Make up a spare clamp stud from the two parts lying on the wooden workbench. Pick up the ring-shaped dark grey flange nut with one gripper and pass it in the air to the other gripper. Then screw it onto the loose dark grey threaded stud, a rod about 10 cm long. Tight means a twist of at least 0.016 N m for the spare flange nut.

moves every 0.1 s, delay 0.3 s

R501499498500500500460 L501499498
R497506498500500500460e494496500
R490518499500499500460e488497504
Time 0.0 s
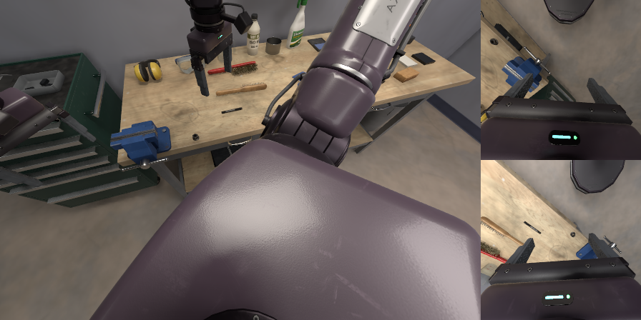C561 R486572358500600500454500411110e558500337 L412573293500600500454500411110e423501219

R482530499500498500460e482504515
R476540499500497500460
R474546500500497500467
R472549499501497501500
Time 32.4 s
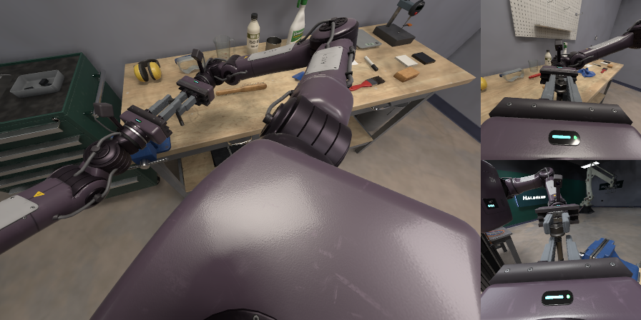C561 R453585341451500413413499549020e557549356 L457577345548500588588501452021e407537221

R512499493
R507498489
R499498486
R492499481
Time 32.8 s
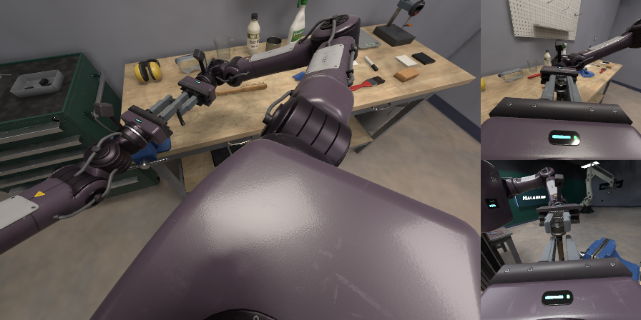C561 R456585340451500413413500549019e558546356 L458576344549500587587500451021e408537221

R489499477
R491499479
R494499485
R492499494
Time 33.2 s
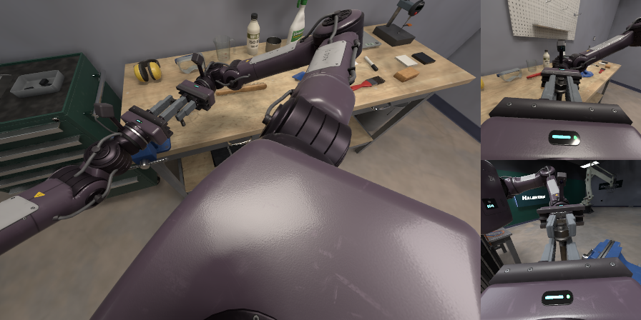C561 R453585333451500413413500549020e558546356 L458576344549500587587500451021e407537221

R490499503
R496499509
R504499511
R510499516
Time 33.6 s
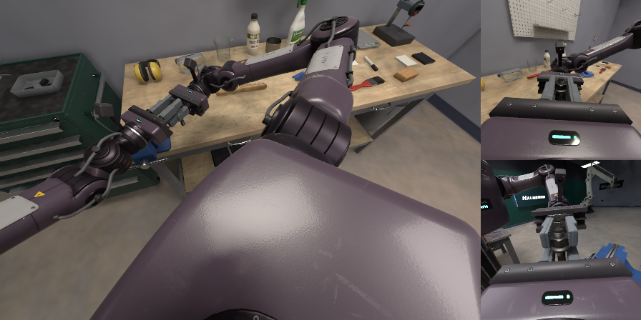C561 R448585331451500413413500549020e556550356 L457576345549500587587500451021e407537221

R514498520
R513498518
R510499512
R511499503
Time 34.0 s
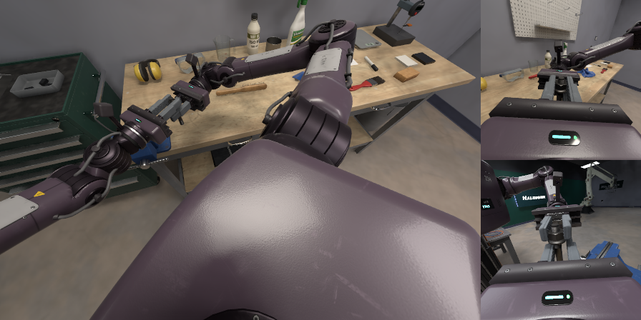C561 R451585338451500413413500549020e557549356 L457576345548500588588501452021e408536221

R513499495500501499500
R507499489
R498498486
R492499481
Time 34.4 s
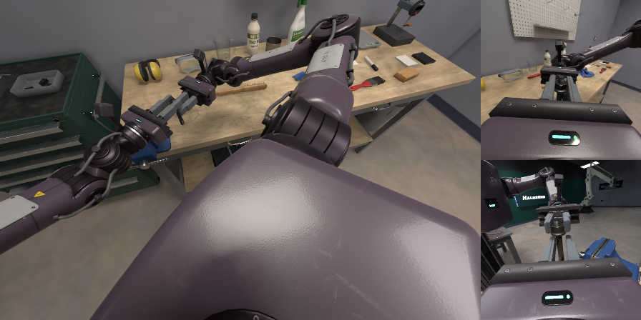C561 R456585340451500413413500549019e558545355 L458576344549500587587500451021e408536221

R490499477
R491499479
R493499485
R492499495
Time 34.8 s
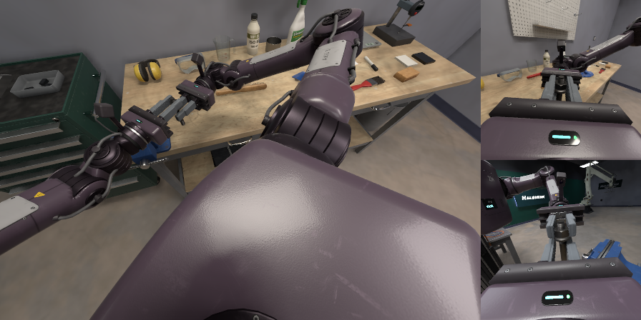C561 R453585333450500413413500550020e558545356 L458577344550500587587500450021e407537221

R490499503
R496499508
R505499511
R511499516
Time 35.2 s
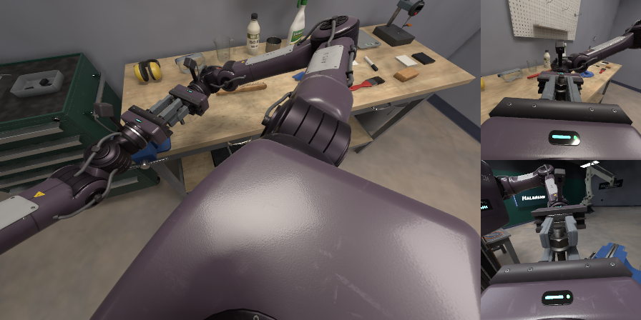C561 R448585331451500413413500549020e556550356 L457576345549500587587500451021e407537221

R514498520
R512499518
R510499513
R511499503
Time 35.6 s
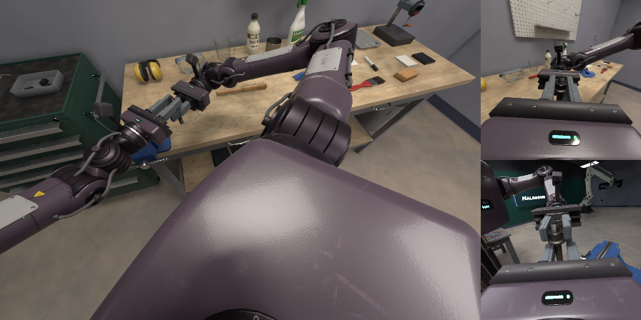C561 R451585338451500413413500549020e557549356 L457576345548500588588501452021e407536221

R513499494
R508498488
R499498486
R492499482
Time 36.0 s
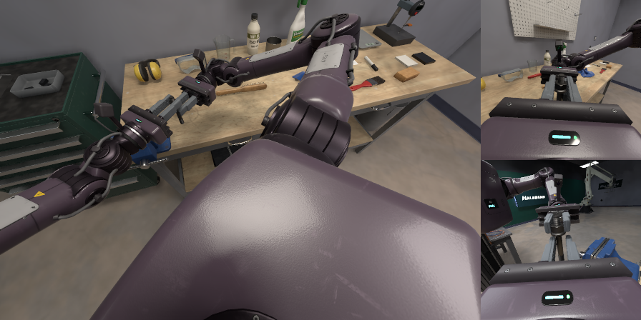C561 R456585340451500413413500549019e558545356 L458576344549500587587500451021e408536221

R489499478
R491499479
R494499485
R492499494
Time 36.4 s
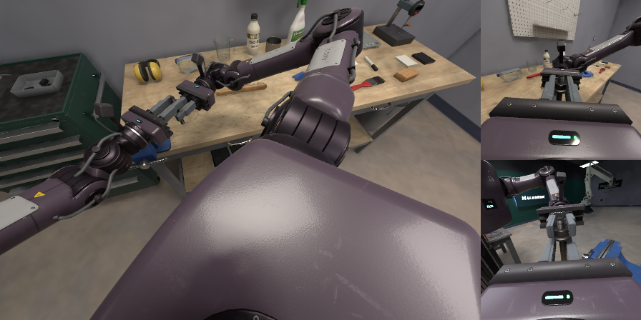C561 R453585333450500413413500550020e557545356 L458576344549500587587500451021e407537221

R490499503
R496499509
R505499511
R511498516
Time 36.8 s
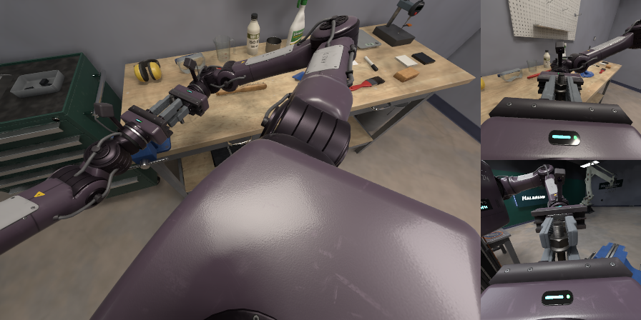C561 R448585331451500413413500549020e556550356 L457576345549500587587500451021e407537221

R514498519
R513499518
R510499514
hold
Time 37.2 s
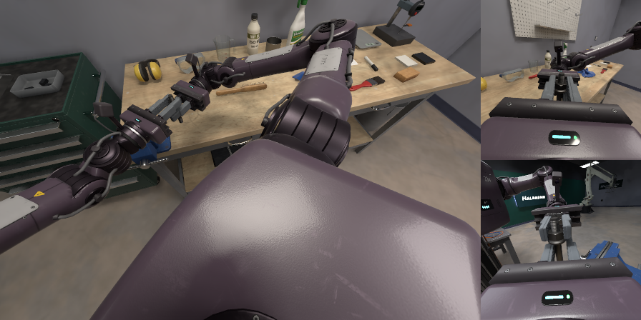C561 R451585338451500413413500549020e557549356 L457576345548500588588501452021e407536221

hold
R502498501
hold
hold
